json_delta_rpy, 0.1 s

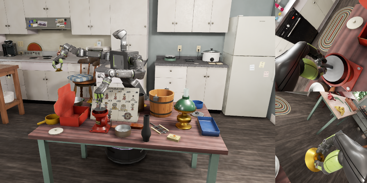R 607 -303 377, 0 0 -100, 90 -43 0, 20, tips 16 28 124, 24 60 125, 6 64 124, -10 43 56, -22 42 51. L 649 409 227, -1 1 -100, -99 -11 1, 7, tips 14 -34 124, 25 -56 126, 7 -55 126, -10 -43 56, -22 -42 51. Base. Camera 1487 1588 748, -69 -66 -30, -69 73 1

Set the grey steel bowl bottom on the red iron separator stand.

{"right": {"grip": 0.05}, "left": {"position": {"x": 0.0, "y": 1.0, "z": -0.6}, "rotation": {"roll": -0.2, "pitch": -0.2, "yaw": -1.2}, "grip": 0.00}}
